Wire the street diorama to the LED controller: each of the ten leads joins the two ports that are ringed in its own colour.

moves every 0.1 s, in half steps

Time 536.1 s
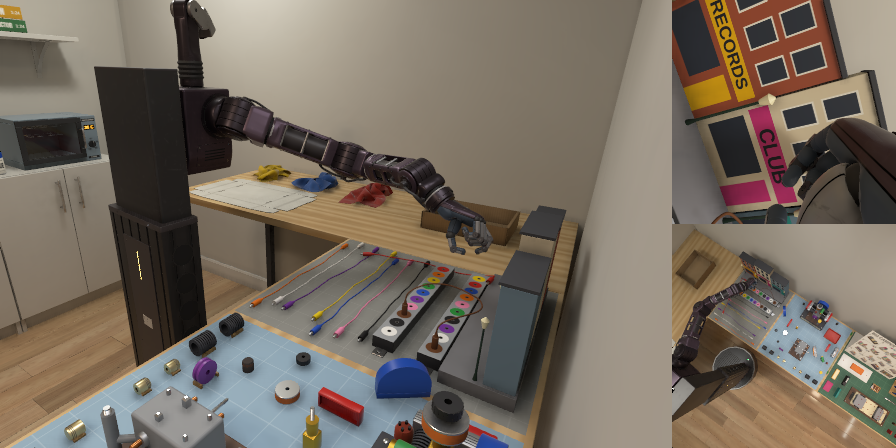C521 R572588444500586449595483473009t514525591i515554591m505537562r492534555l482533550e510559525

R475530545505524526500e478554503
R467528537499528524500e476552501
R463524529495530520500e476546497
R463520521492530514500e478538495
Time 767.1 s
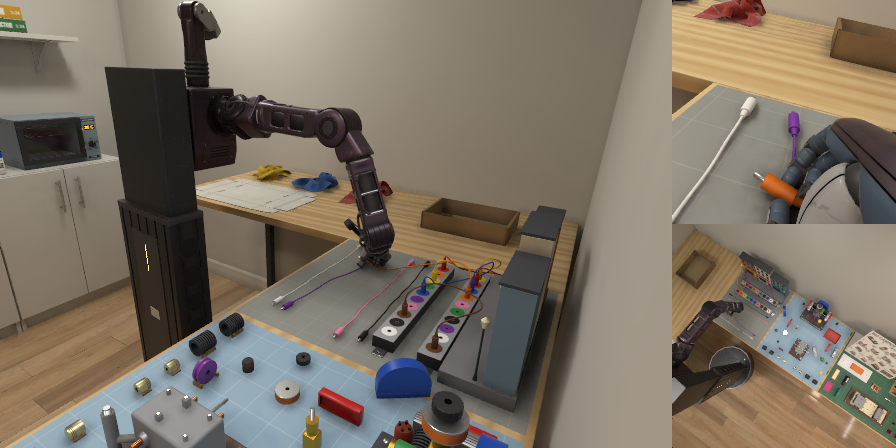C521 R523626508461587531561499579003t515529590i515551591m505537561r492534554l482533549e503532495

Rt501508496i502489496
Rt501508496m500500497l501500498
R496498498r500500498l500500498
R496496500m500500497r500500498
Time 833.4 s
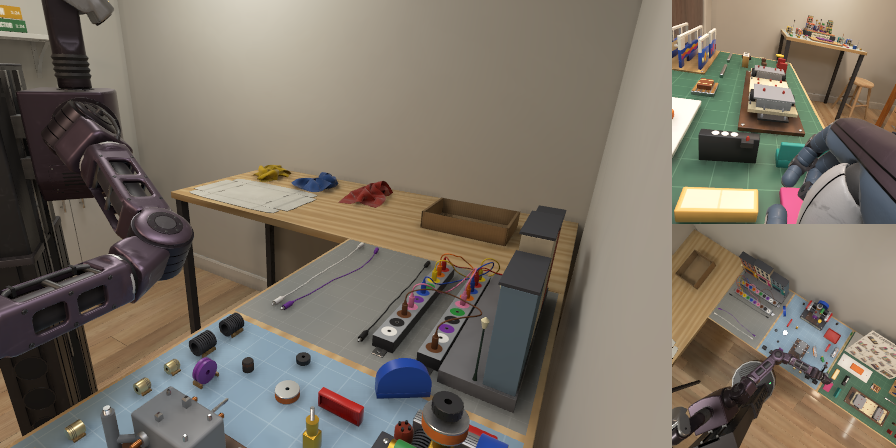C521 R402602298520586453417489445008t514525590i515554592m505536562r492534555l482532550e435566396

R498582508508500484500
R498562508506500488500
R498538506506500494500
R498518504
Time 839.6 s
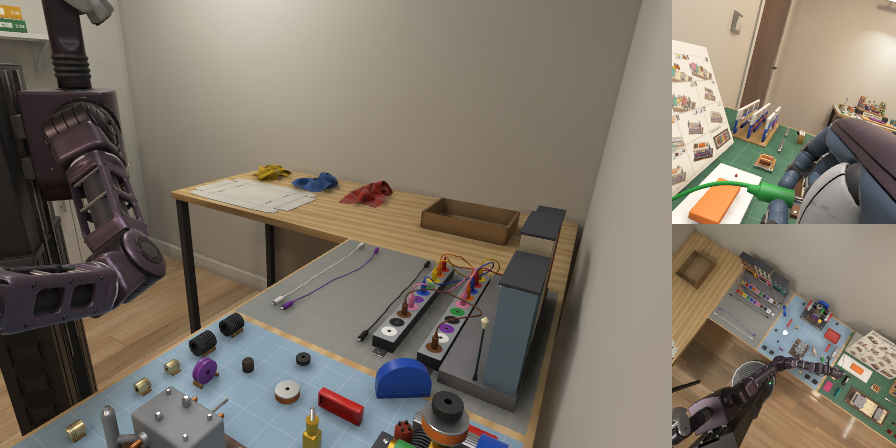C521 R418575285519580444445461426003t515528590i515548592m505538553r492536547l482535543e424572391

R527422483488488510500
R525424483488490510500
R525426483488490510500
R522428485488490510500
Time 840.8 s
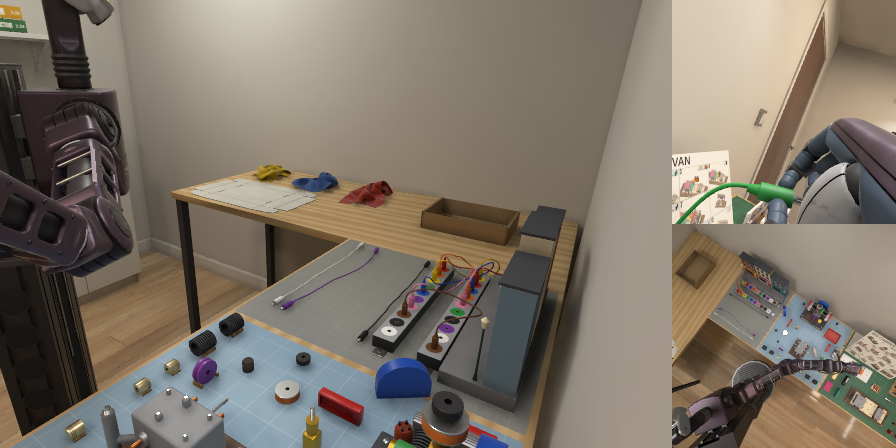C521 R429534275516569430469436430003t516528590i515548592m505538553r492536547l482535543e420555379

R504444500490492506500
R500442506488492508500
R498440512488492508500
R493436518486492508500
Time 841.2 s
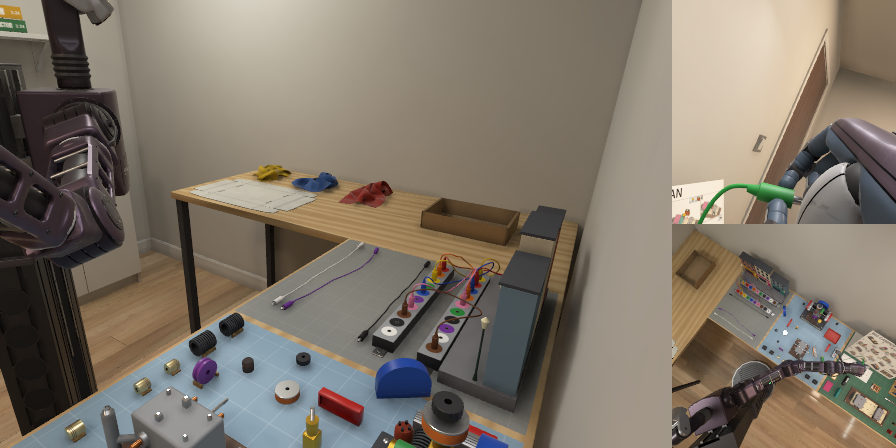C521 R430522275517564425476429434003t516528590i515548592m505538553r492536547l482535543e419551377

R489436524486490508500
R483438531486492508500
R479440537486492508500
R479442543484492507500
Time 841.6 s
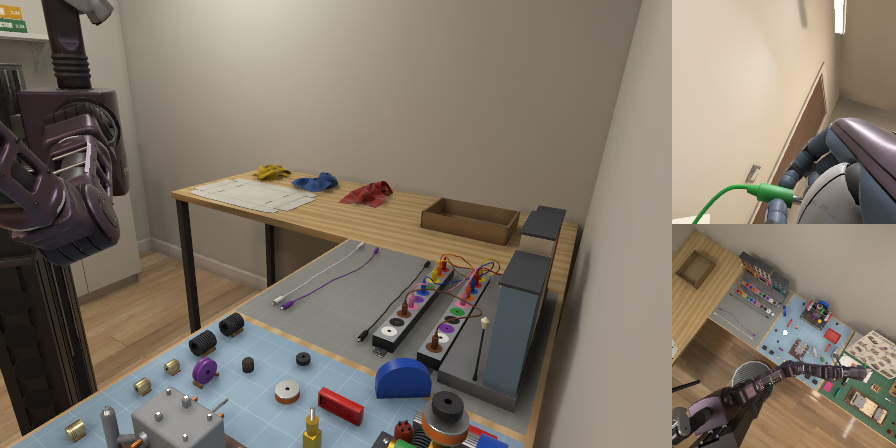C521 R427509281518557420484421440003t516528590i515548592m505538553r492536547l482535543e418550377

R478444551484492507500
R480448559484494507500e492514500
R482452567484494505500
R486456576484494505500t501506497i501495497
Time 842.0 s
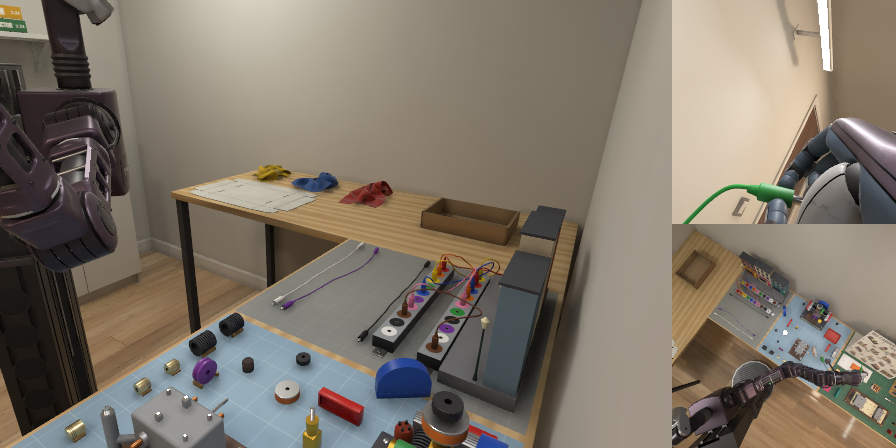C521 R423499290519549415491415448003t516528590i515548592m505538553r492536547l482535543e417553377

R487462584484496505500t501507496i501494497
R491468586484496505500t501508496i502493496
R493470590484496503500t501509496i502492496l500501500
R493472590484496503500t501510495i502491495
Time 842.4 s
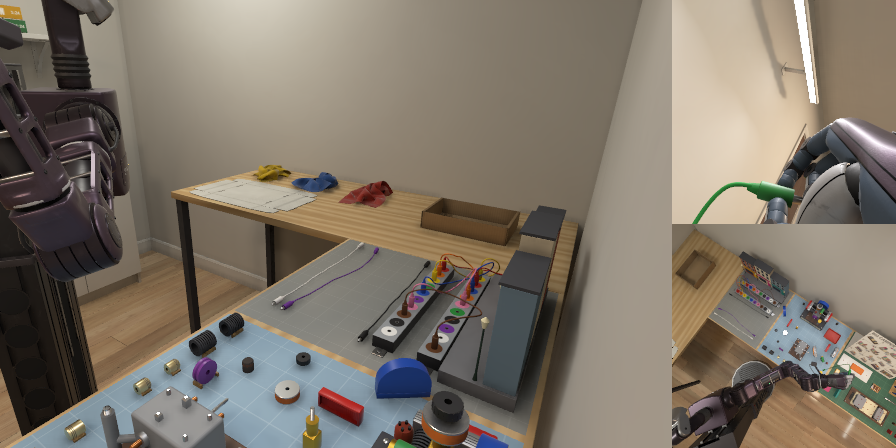C521 R420490310521538410496408460002t516528590i517548591m505538553r492536547l482535543e418558379

R493474584486496502500
R494480566488496502500t501511495i500490495e492508500
R497486546492498502500
R497492522t501509496i499492496
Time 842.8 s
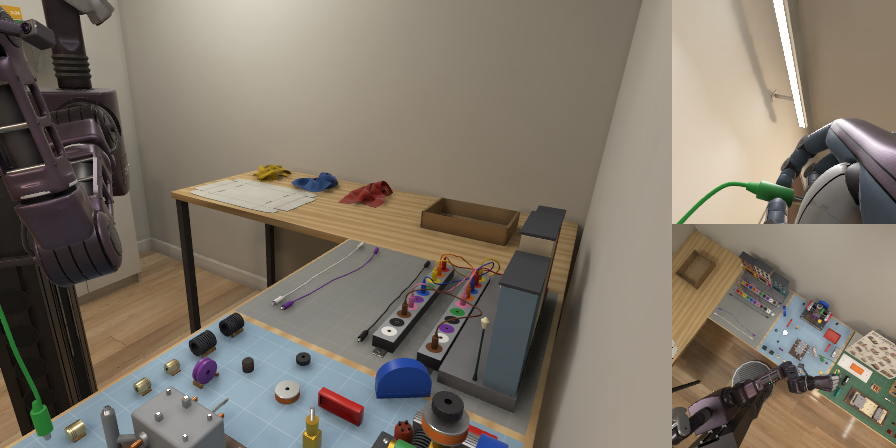C521 R419486324522530407499405469002t516528590i517547591m505538553r492536547l482535543e417560379

R500496508t501506497i499495498
Rt501505498i500496499
hold
Ri501496498
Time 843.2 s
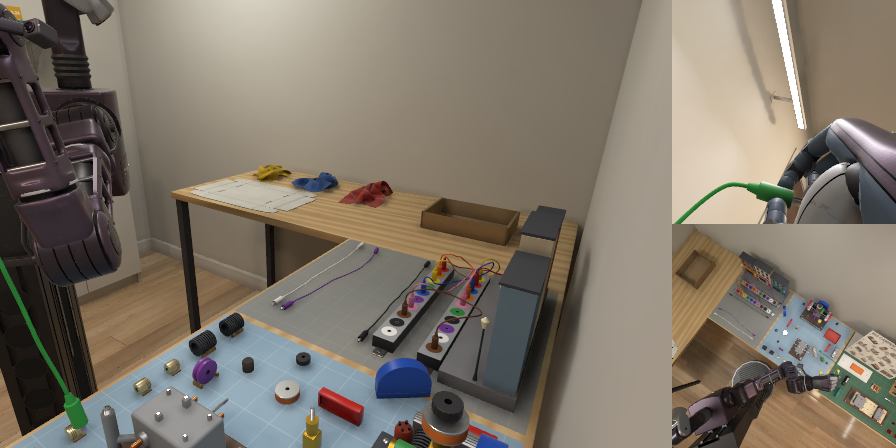C521 R419485324522530407499405469003t516528590i516548592m505538553r492536547l482535543e417560379

Rt500505498
hold
hold
hold
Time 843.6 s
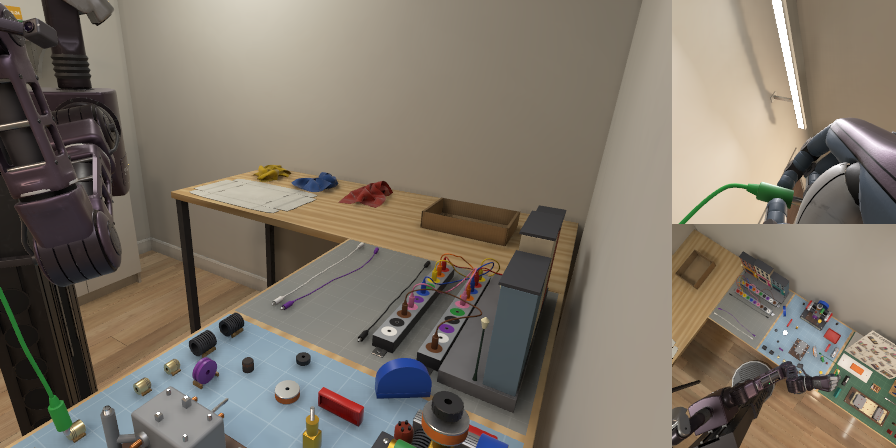C521 R419485324522530407499405469003t516528590i516548592m505538553r492536547l482535543e417560379

hold
B503501503
B510504511
B521508522
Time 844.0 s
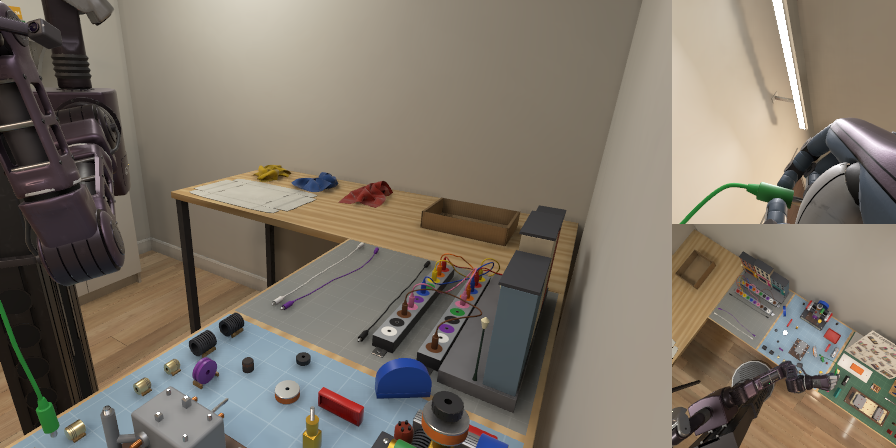C521 R421486326524531408499405468003t516528590i516548592m505538553r492536547l482535543e419559381

B532513534
B542517544
B550520552
B555522558
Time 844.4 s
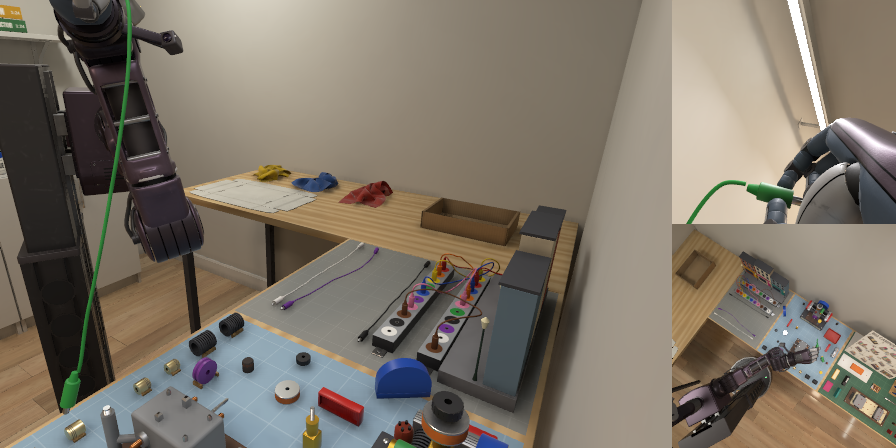C521 R453485350535530411503405469003t516528590i516548592m505538553r492536547l482535543e443560404

B558525562
B560526564
B559525563
B557524562
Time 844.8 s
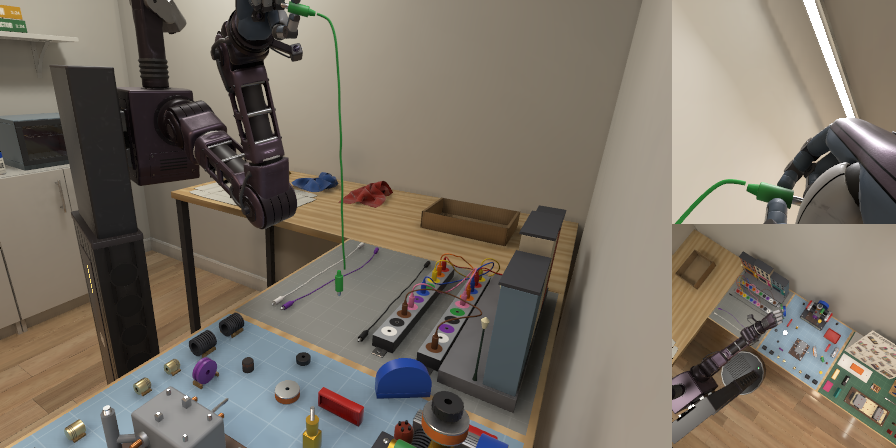C521 R494485391551530419509405470003t516528590i516548592m505538553r492536547l482535543e474559442

B552523557
B545519549
B537515539
Ri501495496l500499500 B527510528
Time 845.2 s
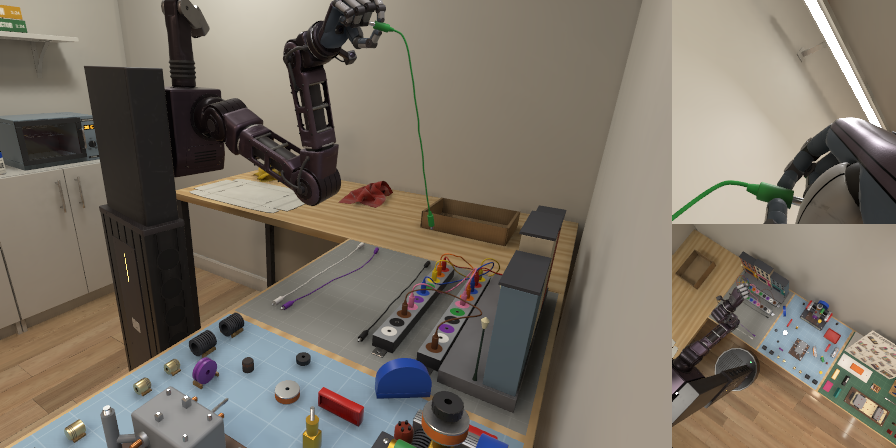C521 R520485430562530428514405472003t516528590i516548592m505538553r492536547l482535543e492559477

B516506517
hold
hold
hold
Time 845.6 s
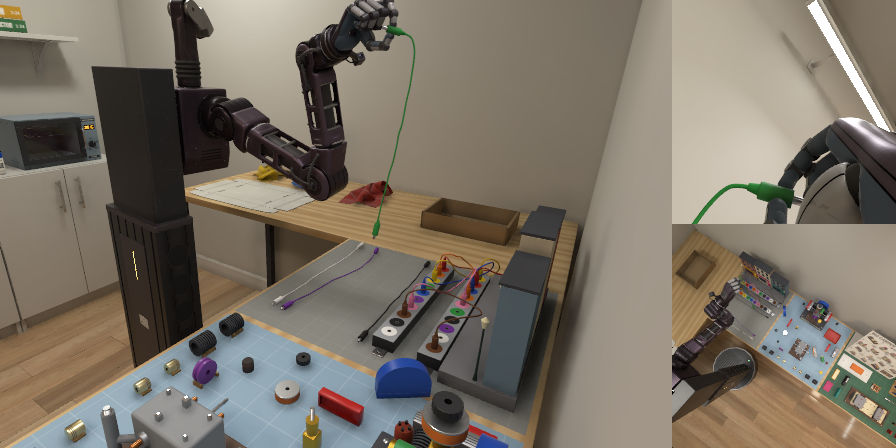C521 R524485437564530430514405472003t516528590i516548591m505538553r492536547l481535543e495560484

hold
hold
hold
hold
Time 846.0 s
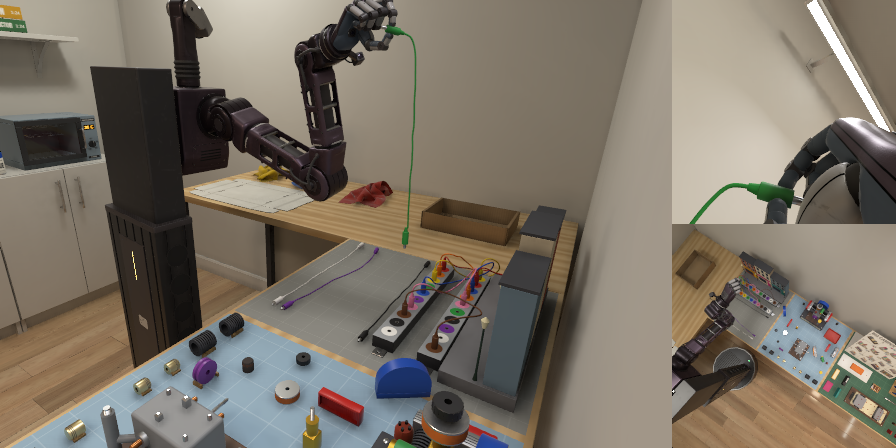C521 R524485437564530430514405472003t516528590i516548591m505538553r492536547l481535543e495560484

hold
hold
hold
hold
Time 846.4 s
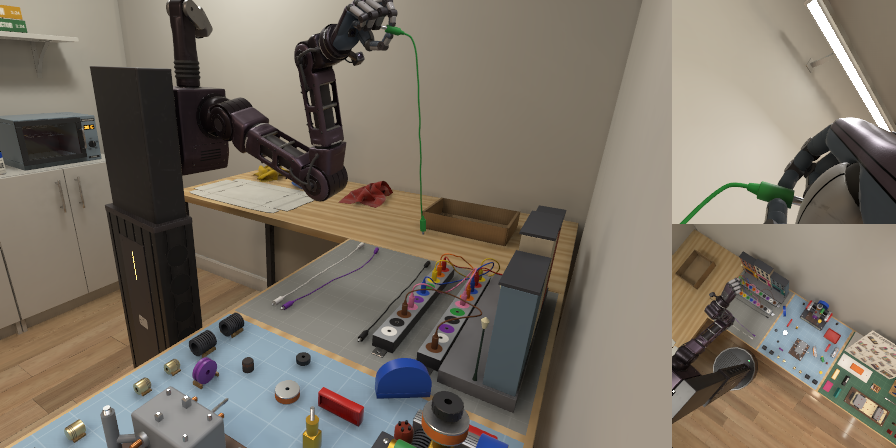C521 R524485437564530430514405472003t516528590i516548591m505538553r492536547l481535543e495560484

hold
hold
hold
hold
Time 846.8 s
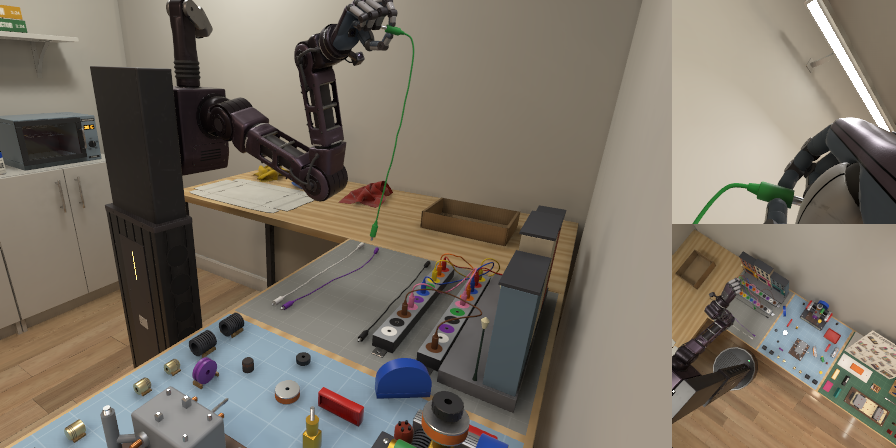C521 R524485437564530430514405472003t516528590i516548591m505538553r492536547l481535543e495560484

Rt501505498i500496498
hold
hold
hold
